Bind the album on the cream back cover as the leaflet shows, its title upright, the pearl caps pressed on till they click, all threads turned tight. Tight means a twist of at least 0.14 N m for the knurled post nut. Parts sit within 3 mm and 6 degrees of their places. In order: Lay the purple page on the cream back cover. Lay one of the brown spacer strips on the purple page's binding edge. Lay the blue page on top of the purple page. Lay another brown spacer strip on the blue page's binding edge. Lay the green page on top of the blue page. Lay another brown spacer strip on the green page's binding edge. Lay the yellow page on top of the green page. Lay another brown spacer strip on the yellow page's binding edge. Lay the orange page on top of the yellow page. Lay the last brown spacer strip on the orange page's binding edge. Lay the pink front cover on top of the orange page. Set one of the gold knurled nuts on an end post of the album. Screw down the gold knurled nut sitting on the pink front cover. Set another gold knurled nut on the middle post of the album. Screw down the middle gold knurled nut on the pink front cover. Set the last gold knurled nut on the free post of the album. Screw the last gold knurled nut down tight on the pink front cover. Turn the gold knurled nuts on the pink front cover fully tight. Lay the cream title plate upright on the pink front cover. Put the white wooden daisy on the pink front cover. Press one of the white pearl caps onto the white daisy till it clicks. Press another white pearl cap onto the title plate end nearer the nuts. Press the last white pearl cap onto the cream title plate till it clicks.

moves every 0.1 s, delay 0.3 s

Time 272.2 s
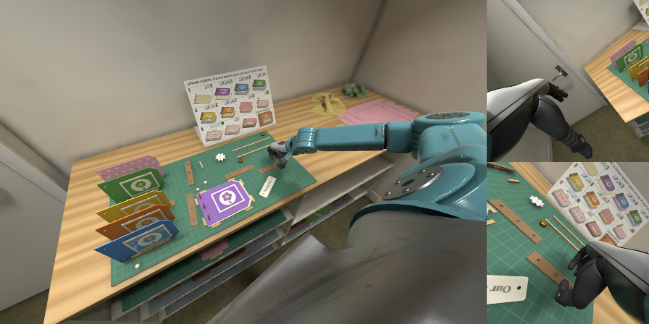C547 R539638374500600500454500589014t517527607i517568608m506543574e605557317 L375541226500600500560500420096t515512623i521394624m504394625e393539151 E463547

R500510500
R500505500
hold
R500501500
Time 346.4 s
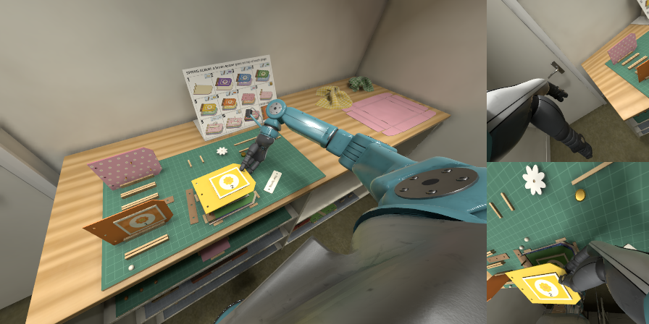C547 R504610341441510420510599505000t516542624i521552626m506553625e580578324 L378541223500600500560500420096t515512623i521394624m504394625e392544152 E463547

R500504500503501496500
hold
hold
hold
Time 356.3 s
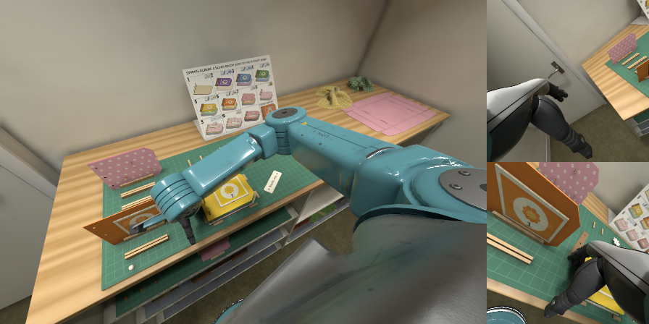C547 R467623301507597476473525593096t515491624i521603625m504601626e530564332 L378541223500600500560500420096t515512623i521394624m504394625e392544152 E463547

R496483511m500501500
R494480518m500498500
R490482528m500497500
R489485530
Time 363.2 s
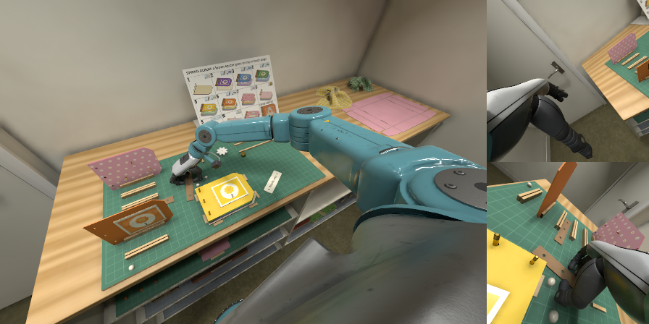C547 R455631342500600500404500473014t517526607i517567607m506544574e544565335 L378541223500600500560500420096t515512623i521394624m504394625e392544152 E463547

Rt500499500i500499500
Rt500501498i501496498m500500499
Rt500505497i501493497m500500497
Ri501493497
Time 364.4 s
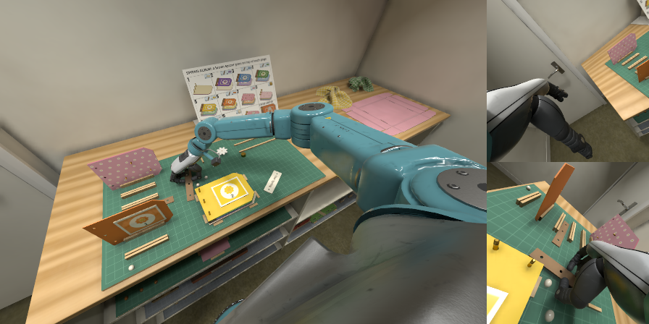C547 R455627342500600500404500473009t518529607i518564608m506544568e545563335 L378541223500600500560500420096t515512623i521394624m504394625e392544152 E463547

R524488471498490499500
R530494464498489499500
R530498462498489499500m500501499e526496500
R525502468498490499500e520497499
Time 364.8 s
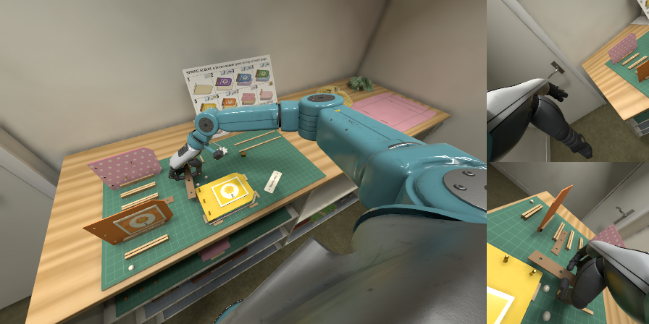C547 R459619337501600499405500468009t518529607i518563608m506544564e549558337 L378541223500600500560500420096t515512623i521394624m504394625e392543152 E463547

R519504477498492499500
R513506488
R508505496
Rt500503499i501494498
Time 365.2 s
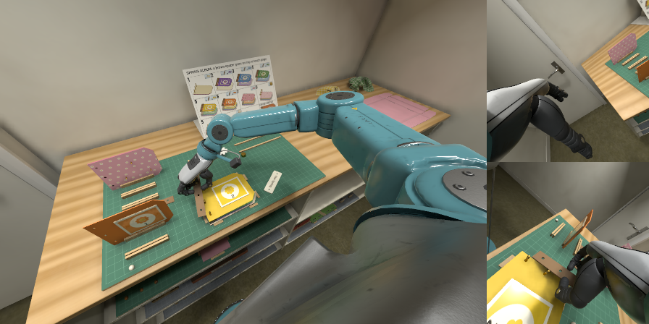C547 R470618323501600497411500455009t519531607i518565608m506545563e559557337 L378541223500600500560500420096t515512623i521394624m504394625e393544152 E463547

R499500500500499500500t500502500i500497500
Rt499494504i499503504m500499511
Rt499498503i499500504
Rt500501502i500498502
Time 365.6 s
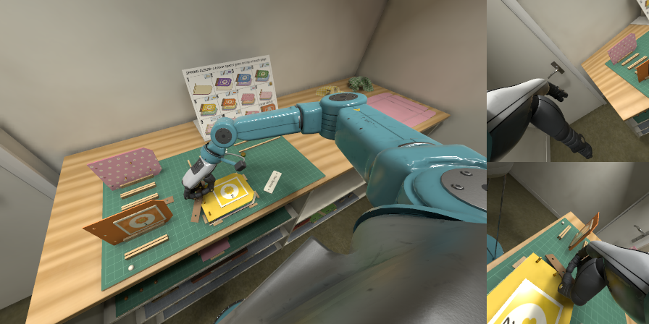C547 R472619321502600497412500453000t518539603i520554604m506545563e561557337 L378541223500600500560500420096t515512623i521394624m504394625e392544152 E463547

R500500500t500503501i501496501
Rt500499500i500503500
R499496500505506501500t499491502i498510500
R499492500510514503500t499488501i498514500
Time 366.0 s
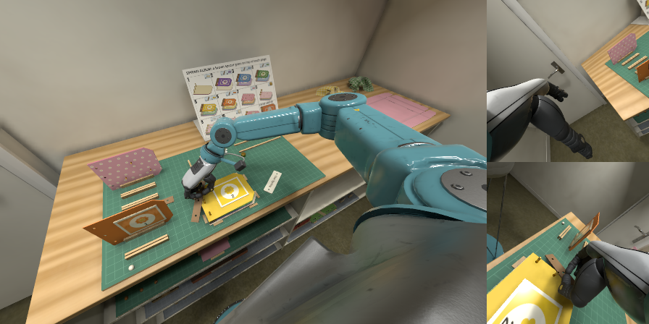C547 R472619321502600497412500452000t518538606i519554608m506543573e561557337 L378541223500600500560500420096t515512623i521394624m504394625e392544152 E463547

R498492500514519503500
R497495499516522503500
R496499499517523502500t500498499
R495500500517523502500
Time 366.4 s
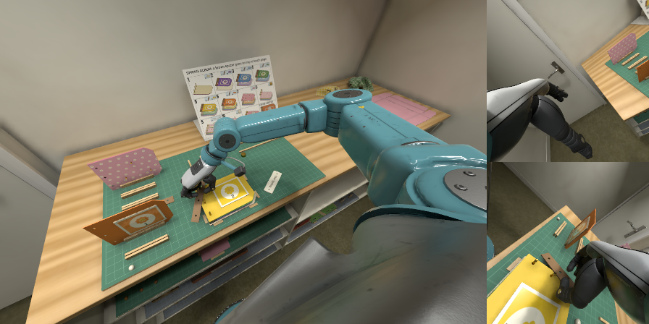C547 R472617322500600506407502464010t517529607i518565608m506544574e563556337 L378541223500600500560500420096t515512623i521394624m504394625e392544152 E463547

R494501501515521502500
R495503501513518501500
R497503501509512500500
hold
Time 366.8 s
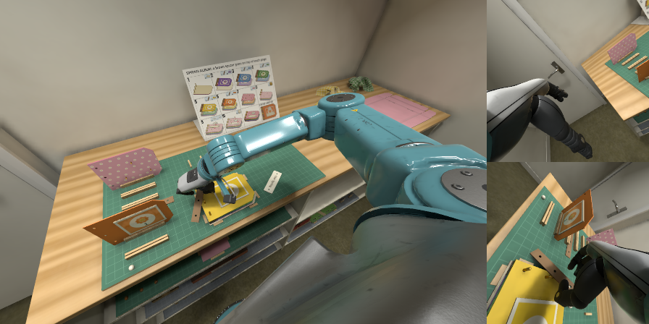C547 R470617323504595530400505497014t517526606i517568608m506544574e560558337 L378541223500600500560500420096t515512623i521394624m504394625e392544152 E463547

R500500500
hold
hold
hold
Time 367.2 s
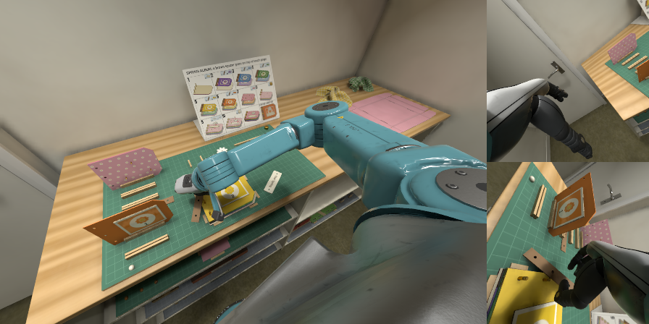C547 R469617323508592539401504512014t517526606i517568608m506544574e554562336 L378541223500600500560500420096t515512623i521394624m504394625e392544152 E463547

hold
hold
R499500500
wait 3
R501506502
R501511504
R502512504
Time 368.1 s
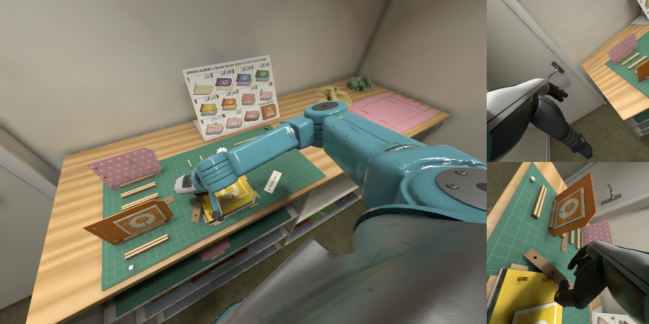C547 R469617323508592539401504511014t517526606i517568608m506544574e554562336 L378541223500600500560500420096t515512623i521394624m504394625e392544152 E463547

R501509504
hold
R500502501
hold
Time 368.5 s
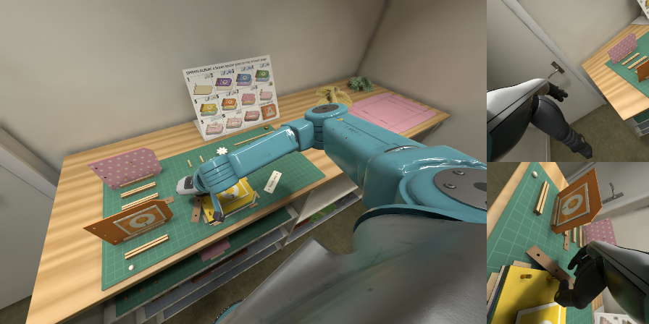C547 R469621324508592538401504511014t517526606i517568608m506544574e554564336 L378541223500600500560500420096t515512623i521394624m504394625e392544152 E463547

hold
Rt500503500i500497500
Rt500505500i500495500
Ri500494500
Ri501494500
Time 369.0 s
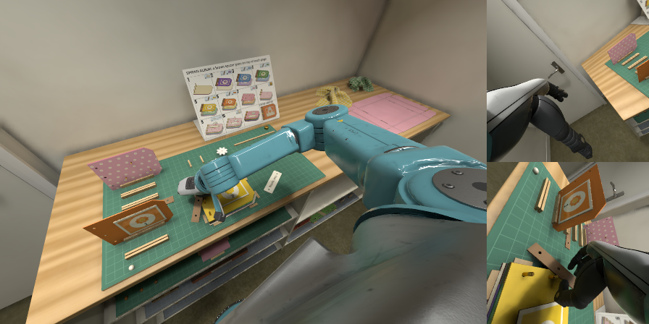C547 R469622325508592539401504511014t517526606i517568608m506544574e555564335 L378541223500600500560500420096t515512623i521394624m504394625e392544152 E463547

Rt500499499i500498498
Rt501502498i501496497m500500498
R500500500t501504498i501496497m500500497
R500495500m500500497
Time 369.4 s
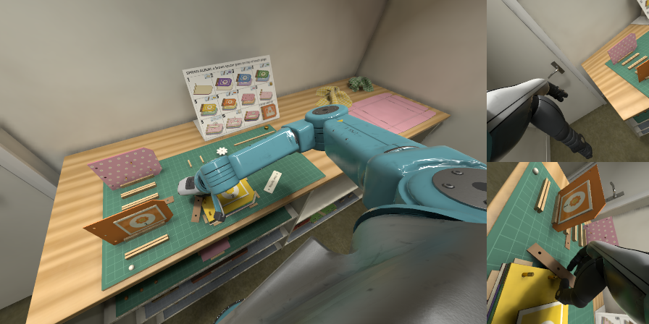C547 R469622325508592539401504511010t517529607i518563609m506544574e555564335 L378541223500600500560500420096t515512623i521394624m504394625e392544152 E463547

R500490500t500505498i501494498m500500497
R500484500m500500497
R500482500499499500500m500500497
R501486500494492500500
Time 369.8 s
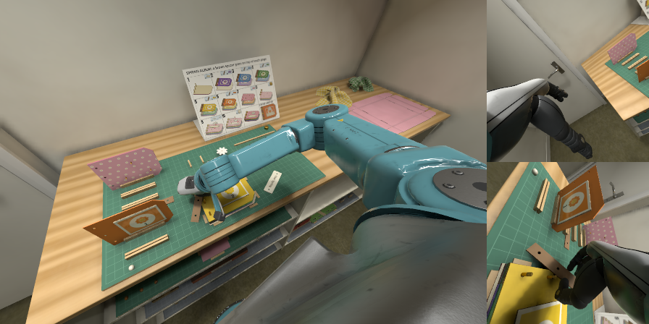C547 R469621325508592539401504511010t518529607i518563608m506544571e555564335 L378541223500600500560500420096t515512623i521394624m504394625e392544152 E463547

R503493500489485500500m500500497
R503497500485480500500
R503500500482476499500m500500497
R502501501481475498500
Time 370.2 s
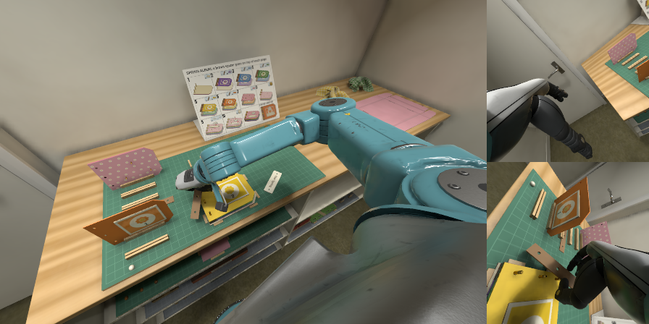C547 R470615325505594534400504503010t518529607i518563608m506544567e557560337 L378541223500600500560500420096t515512623i521394624m504394625e392544152 E463547

R502503501482476498500
R501509501485480498500m500501498
R500514499489485498500
R500510499494492498500
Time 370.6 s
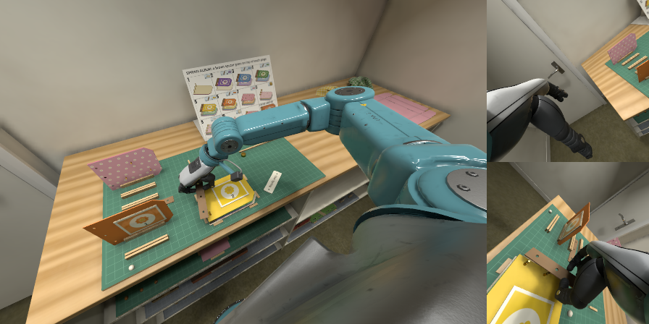C547 R471615324500600510405503469010t518529607i518563608m506544564e563554337 L378541223500600500560500420096t515512623i521394624m504394625e392544152 E463547

hold
hold
R500500499500500500500
hold
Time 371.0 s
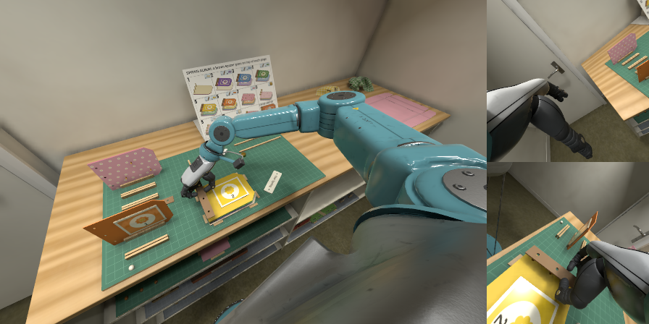C547 R471619323502600496412500452010t518529607i518563608m506545562e560557337 L378541223500600500560500420096t515512623i521394624m504394625e392544152 E463547

hold
hold
R500496500
R500493500
R500494500
